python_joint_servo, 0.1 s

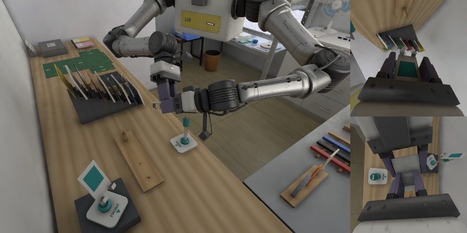R joints 63 6 -73 98 -144 70 -6, 524 158 266, 50 51 -70, 85 -13 51, 24. L joints 59 55 -70 99 120 -45 -96, 541 187 246, 17 -85 -50, 85 -13 51, 55. Torso joints 415. Camera 917 478 609, -61 -46 -65, -60 80 1
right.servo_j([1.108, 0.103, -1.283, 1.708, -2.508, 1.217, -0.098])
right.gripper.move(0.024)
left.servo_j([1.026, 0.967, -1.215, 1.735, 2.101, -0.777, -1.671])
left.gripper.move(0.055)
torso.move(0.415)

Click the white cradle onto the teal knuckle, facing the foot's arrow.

right.gripper.move(0.039)
left.servo_j([1.026, 0.967, -1.215, 1.736, 2.101, -0.778, -1.672])
left.gripper.move(0.042)
